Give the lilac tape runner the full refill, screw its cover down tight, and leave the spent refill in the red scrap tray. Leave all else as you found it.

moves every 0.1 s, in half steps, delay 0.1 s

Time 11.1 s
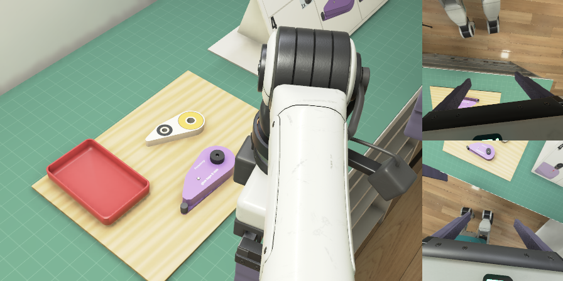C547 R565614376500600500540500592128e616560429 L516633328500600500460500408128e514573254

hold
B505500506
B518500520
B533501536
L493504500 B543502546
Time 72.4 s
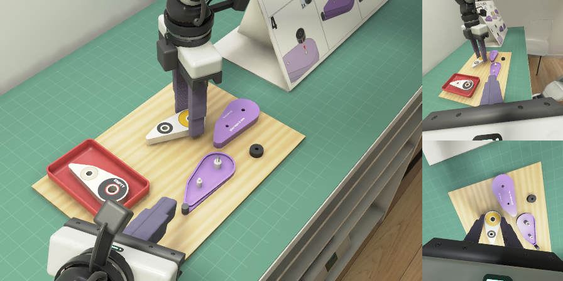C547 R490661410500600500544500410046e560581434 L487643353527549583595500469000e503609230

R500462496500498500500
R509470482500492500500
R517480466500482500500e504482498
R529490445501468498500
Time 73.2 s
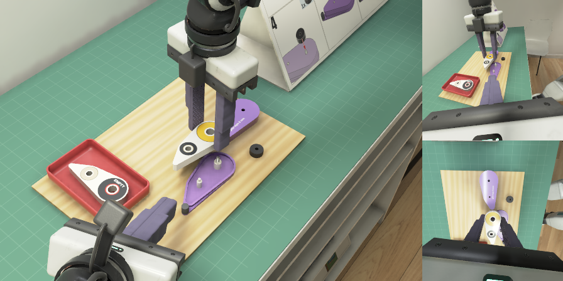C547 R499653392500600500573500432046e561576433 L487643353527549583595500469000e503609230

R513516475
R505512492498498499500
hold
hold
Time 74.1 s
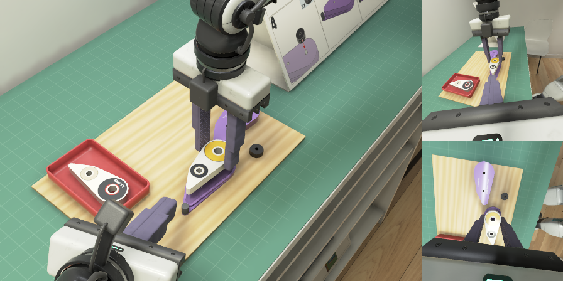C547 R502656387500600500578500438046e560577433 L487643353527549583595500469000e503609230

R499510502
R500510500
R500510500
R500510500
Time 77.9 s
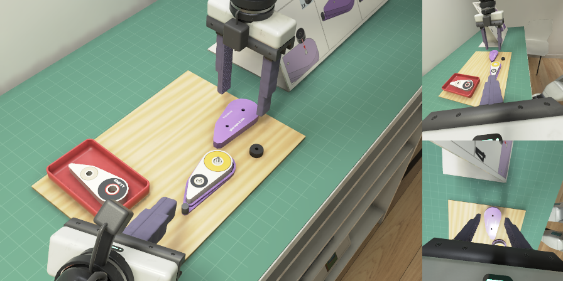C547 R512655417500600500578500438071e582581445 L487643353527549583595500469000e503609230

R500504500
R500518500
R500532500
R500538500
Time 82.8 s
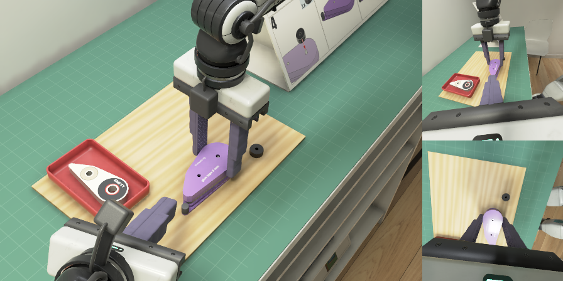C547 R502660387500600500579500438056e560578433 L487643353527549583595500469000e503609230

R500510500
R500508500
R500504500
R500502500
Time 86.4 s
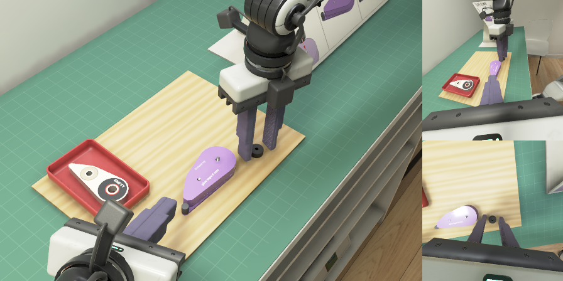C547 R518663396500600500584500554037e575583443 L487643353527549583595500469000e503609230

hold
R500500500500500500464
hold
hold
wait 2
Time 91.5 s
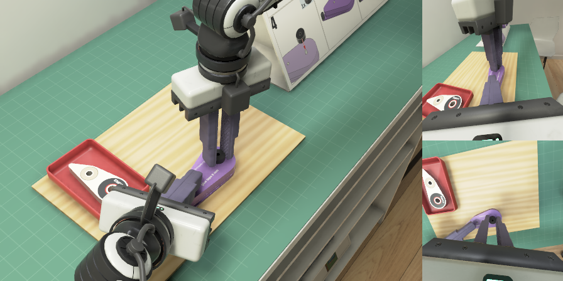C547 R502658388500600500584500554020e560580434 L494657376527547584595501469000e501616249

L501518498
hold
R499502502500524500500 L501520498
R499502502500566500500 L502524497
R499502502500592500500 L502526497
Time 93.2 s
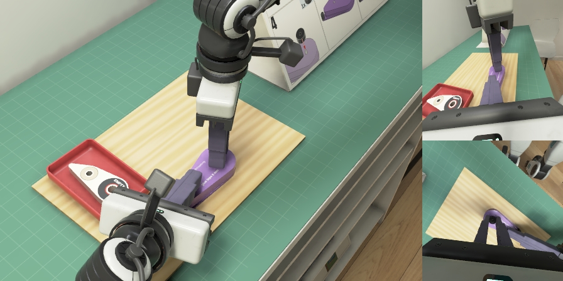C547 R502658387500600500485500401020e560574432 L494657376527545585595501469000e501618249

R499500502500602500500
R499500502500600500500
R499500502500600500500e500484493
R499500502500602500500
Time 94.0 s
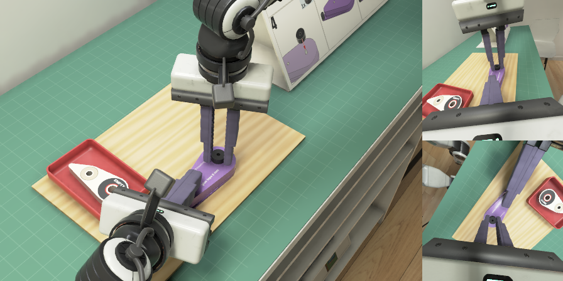C547 R502659387500600500403500525020e560568429 L494657376527545585595501469000e501618249

R499500502500536500500
hold
hold
R499500502500500500512
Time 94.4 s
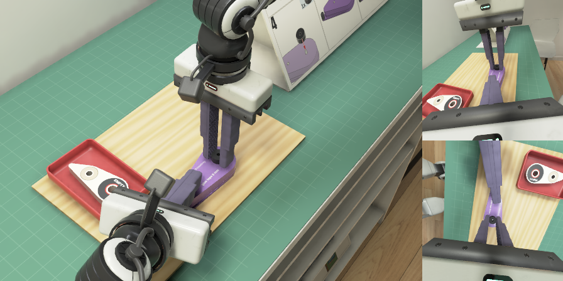C547 R502659387500600500418500557020e560566428 L494657376527545585595501469000e501618249

hold
hold
hold
R497502501500492500500
R497502501500454500500 L502532497
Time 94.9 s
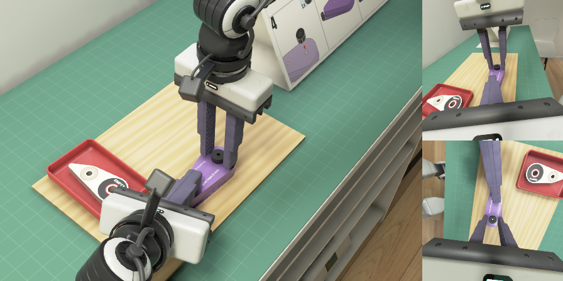C547 R503658388500600500418500557032e560566428 L494657376527545585595501469000e501618249

R497502501498414499500
R500502500498396499500
R499502502500394500500e503512507
R499502502500394500500
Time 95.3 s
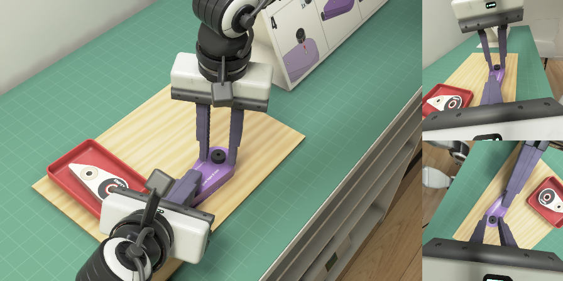C547 R502658387500600500400500506032e560569430 L494657377527545585595501469000e501618249

R497502501500392500500
R497502501500392500500
R499502502500394500500e500510504
R497502501500394500500
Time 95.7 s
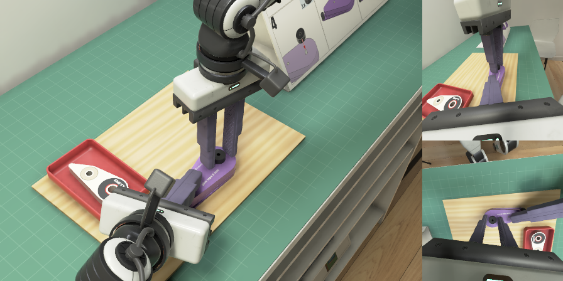C547 R503658387500600500428500430032e560572431 L494657377527545585595501469000e501618249

R497502501500394500500
R499502502500394500500
R499502502500394500500e501508503
R499502502498394499500
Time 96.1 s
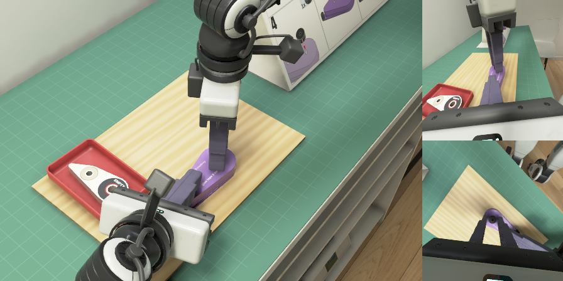C547 R502658387500600500502500400032e560575432 L494657377527545585595501469000e501618249

R497502501498394499500
R497504501500394500500
R497502501500392500500e499506502
R499500502500392500500
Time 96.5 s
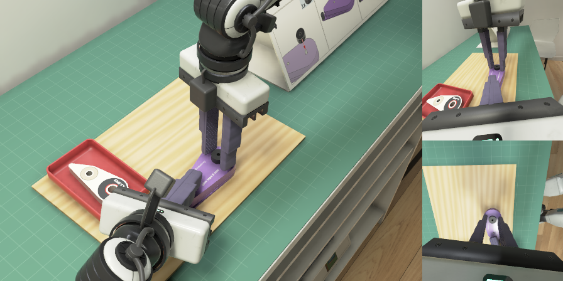C547 R502658387500600500575500433032e561578433 L494657377527545585595501469000e501618249

R499502502500394500500
R499504502501394498500
R497502501500394500500e498502499
R497502501500394500500
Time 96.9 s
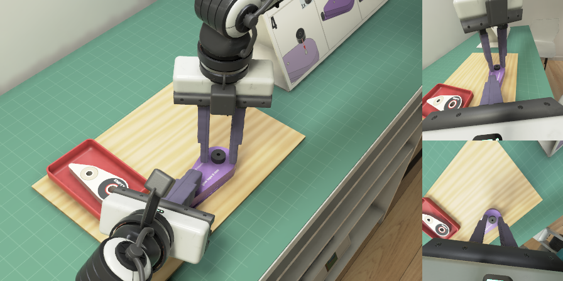C547 R503658387500600500600500500032e560580434 L494657377527545585595501469000e501618249

R499502502500394500500
R499502502501394498500
R497502501500392500500
R497502501500392500500e498502499
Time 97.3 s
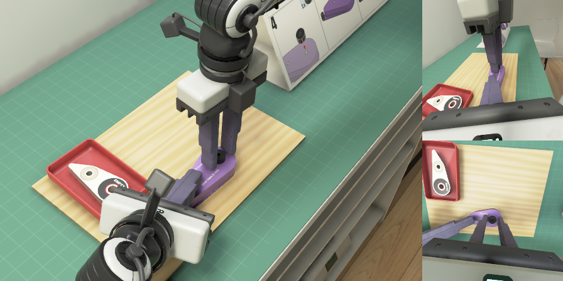C547 R503658388500600500561500580032e560581434 L494657377527545585595501469000e501618249

R499502502501394498500
R497502501500394500500
R499504502500402500500
R499502502500440500500
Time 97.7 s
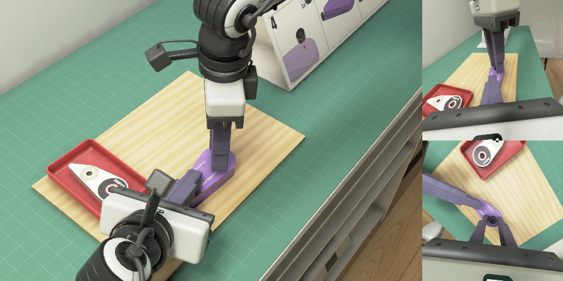C547 R502658387500600500482500598032e560583435 L494657377527545585595501469000e501618249

R497502501500480500500
hold
R499502502500500500469
hold
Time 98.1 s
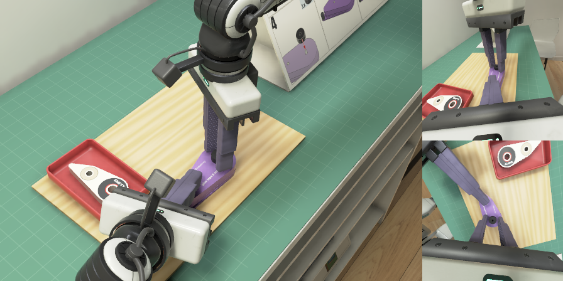C547 R502658387500600500456500590032e560584435 L494657377527545585595501469000e501618249

hold
hold
R497500501500508500500
R497500501500546500500e499490497
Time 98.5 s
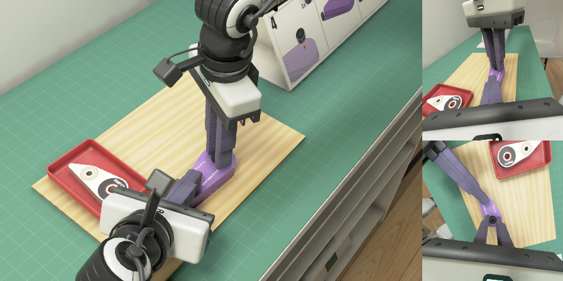C547 R503658388500600500457500590021e561584435 L494657377527545585595501469000e501618249

R497502501498588499500
R497502501498604499500
R497502501500606500500
R497502501500608500500e501488498
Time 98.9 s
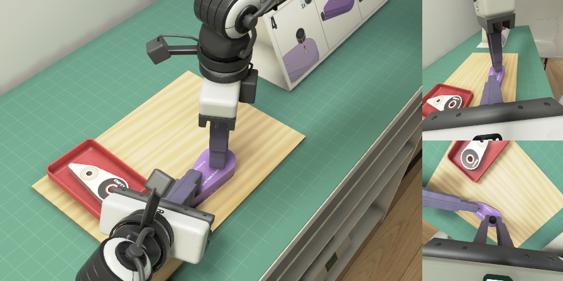C547 R503658388500600500511500599021e560583435 L494657377527545585595501469000e501618249

R497502501498608499500
R497502501498608499500
R497502501499608502500
R497502501499608502500e503490499
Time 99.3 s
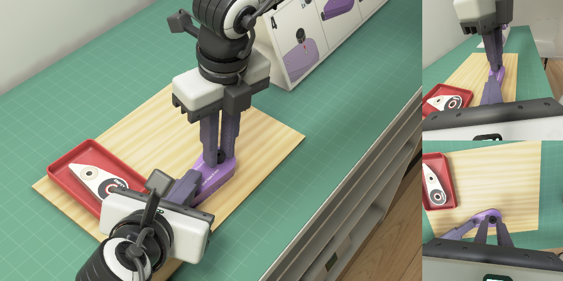C547 R502659387500600501586499550021e560581434 L494657377527545585595501469000e501618249

R497502501499608502500
R497502501499608502500
R499502502499608502500e504490500
R499502502499608502500
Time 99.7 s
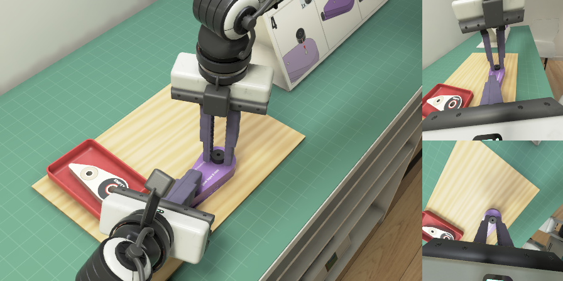C547 R502659387500600501595500470021e560579433 L494657377527545585595501469000e501618249

R499502502499608502500
R499502502500608500500e500486496
R499502502500608500500
R499502502500606500500
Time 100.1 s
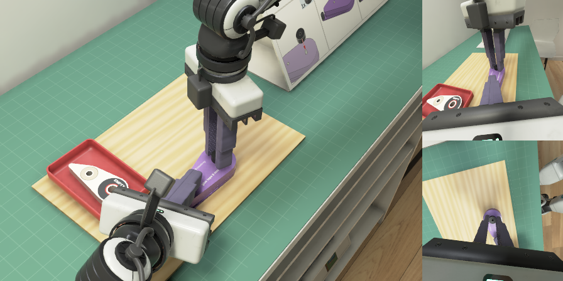C547 R502659387500600500542500409021e560577433 L494657377527545585595501469000e501618249

R499502502500606500500e499488494
R499502502500608500500
R499502502500608500500
R497502501500608500500e500484493
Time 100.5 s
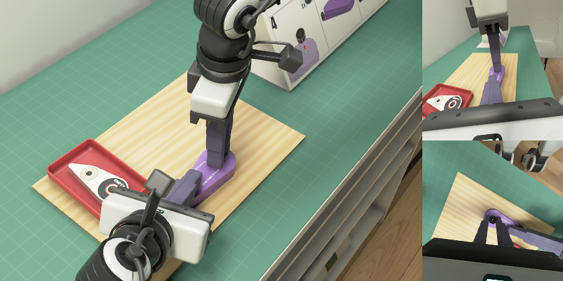C547 R502659388500600500461500408021e560574432 L494657377527545585595501469000e501618249

R497502501500608500500
R497502501500608500500
R497502501500608500500
R497502501500608500500e500482493
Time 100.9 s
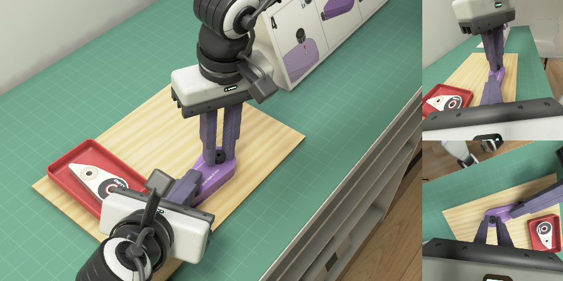C547 R502659388500600500406500467021e560571431 L494657377527545585595501469000e501618249

R497502501500608500500
R497502501500608500500
R497502501500600500500
R497502501500560500500
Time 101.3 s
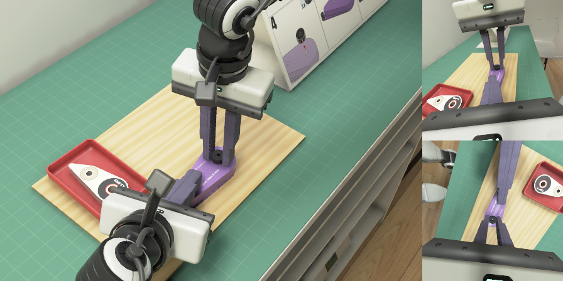C547 R503659388500600500412500547021e560568429 L494657377527545585595501469000e501618249

R497502501499520502500
hold
hold
hold
hold
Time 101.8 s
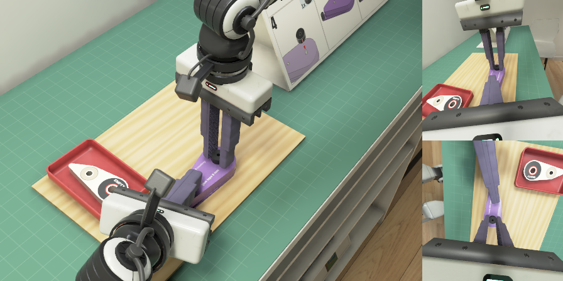C547 R503659388500600500421500562021e560567429 L494657377527545585595501469000e501618249

R497504501
R494504501
hold
R494504501500500500500
hold
hold
R497502501500500500500
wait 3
R497502501500500500510
hold
hold
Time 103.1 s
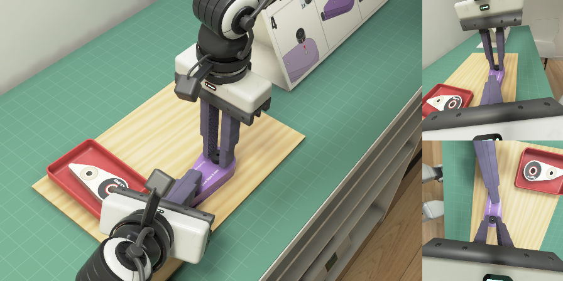C547 R502659388500600500421500562021e560567428 L494657377527545585595501469000e501618249

hold
hold
hold
R499504502500484500500
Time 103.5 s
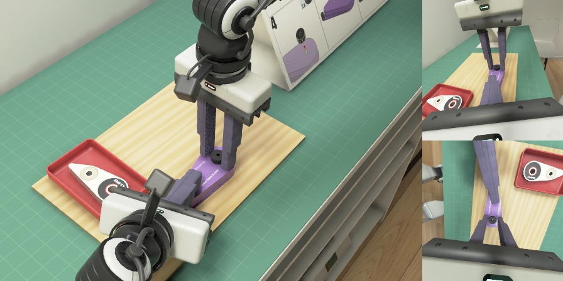C547 R502659387500600500421500562031e560567428 L494657377527545585595501469000e501618249

R497504501500440500500
R496504502498406499500
R498502503498394499500
R499502502500392500500
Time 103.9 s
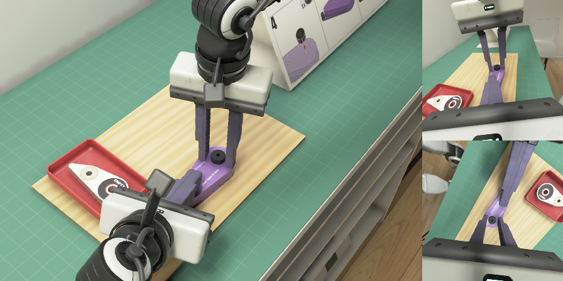C547 R502659387500600500403500525031e560569430 L494657377527545585595501469000e501618249

R497502501500392500500e501510506
R497502501500392500500
R499502502500392500500
R499504502500394500500
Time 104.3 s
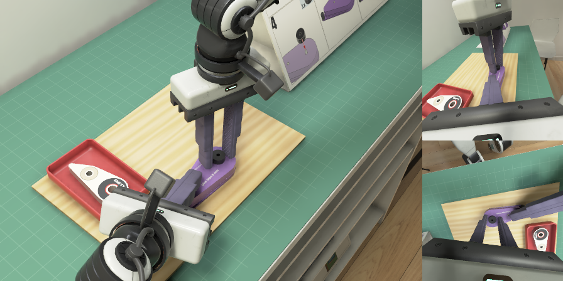C547 R502659388500600500416500445031e560573431 L494657377527545585595501469000e501618249

R499502502500394500500e501508503
R497502501500392500500
R497502501500392500500
R499502502500392500500
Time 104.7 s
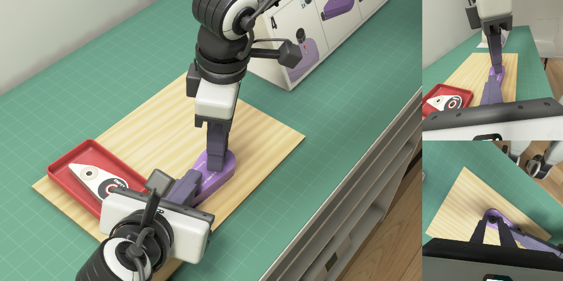C547 R502659387500600500494500400031e560575432 L494657377527545585595501469000e501618249

R499502502500392500500e501506503
R497502501500392500500
R497502501500392500500
R499504502498394499500
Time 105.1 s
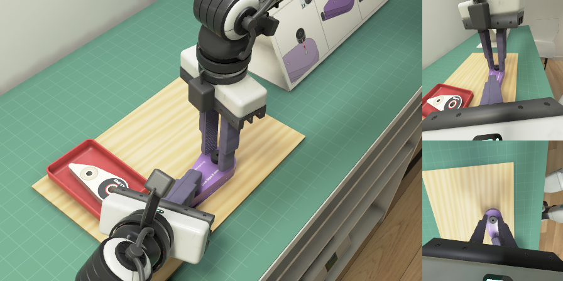C547 R502659388499600501562501422031e560577433 L494657376527545585595501469000e501618249

R499502502499394497500e499506502
R497502501500392500500
R497502501500392500500
R499502502500392500500
